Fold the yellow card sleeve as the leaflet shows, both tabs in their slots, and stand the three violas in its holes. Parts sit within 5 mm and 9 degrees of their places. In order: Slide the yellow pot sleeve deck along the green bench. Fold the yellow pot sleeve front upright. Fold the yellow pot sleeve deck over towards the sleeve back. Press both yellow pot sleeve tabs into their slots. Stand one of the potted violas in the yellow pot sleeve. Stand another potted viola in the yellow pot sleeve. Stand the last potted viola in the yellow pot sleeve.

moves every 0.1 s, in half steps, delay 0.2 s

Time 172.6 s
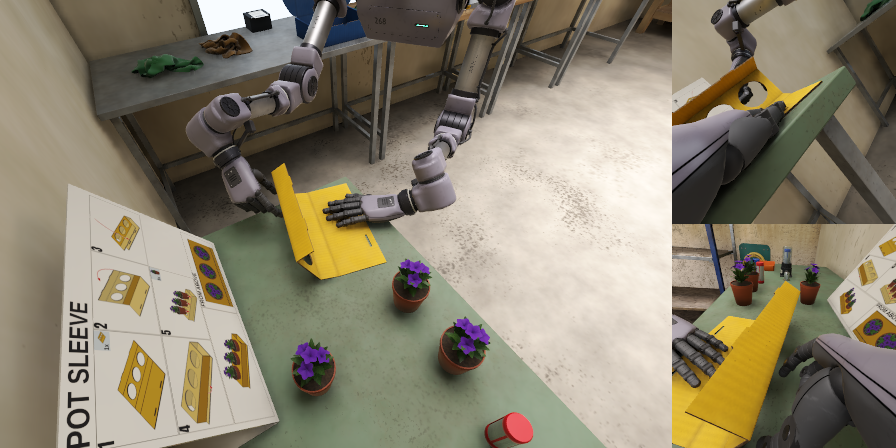C549 R454634383548587515521505402047t515504624i524589625m505543574r489540566l473537559e468599467 L507659385457590501590543495030t556397574i530357597m505346602r480356598l456378585e581632455

R529520512 Li499507507r501504504
R525514509 Li499508507m500508508
R520502507499500503500 Lt503500500i499508508m500508508r501505505
R516494507500500504500 Lr501504505
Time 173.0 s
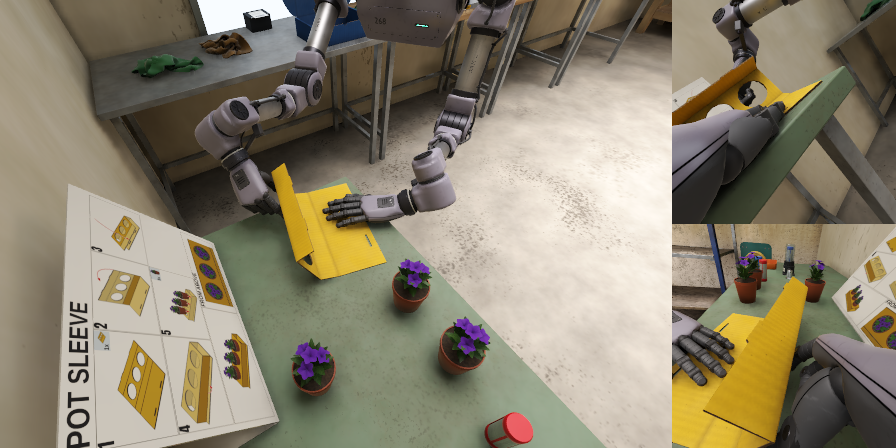C549 R459637385548587515521505402047t515504624i524589625m505543574r489540566l473537559e471604469 L507659385457590501590543495030t555396574i530357596m505346602r480355597l456378585e581632455

R513490506 Lt502500500i499509509m500509508
R514488507499500503500 Lt498499500r501505505
R516488507499500503500 Lr501505505
R517490506499500503500 Lt499500500m500510509
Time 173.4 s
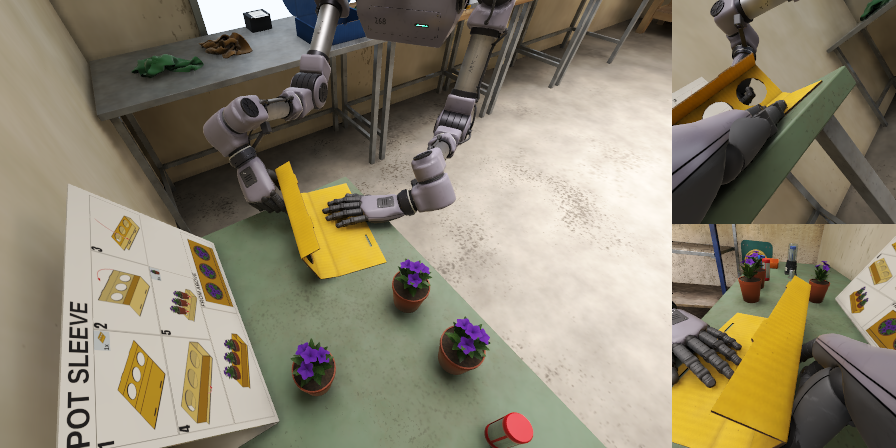C549 R462637386546588514521505402047t514504624i524589625m505543574r489540566l473537559e475607470 L507659385457590501590543495030t558397574i530357596m505346601r480355597l456378585e580632455

R518492508500498504500 Li499509509
R520492507500498504500 Lt500500501r501505505
R522494506499498503500 Li499509510m500508509
R523498508499498503500 Lr501505506
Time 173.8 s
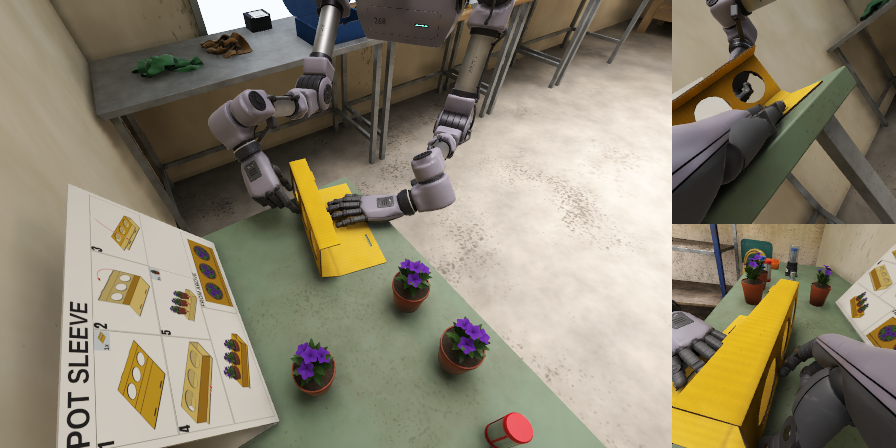C549 R464634387543589513520505402047t514504624i524589625m505543574r489540566l473537559e478609471 L507659385457590501590543495029t556396574i530357597m505347601r480356597l456378585e581632455

R517506506 Lt501500500r501505506
R510512503500498500500i500499501 Lt500500499i499508509m500509510
R501516502t502500501 Li499508508m500508509r501504505
R499520503 Lt497499500i499507508
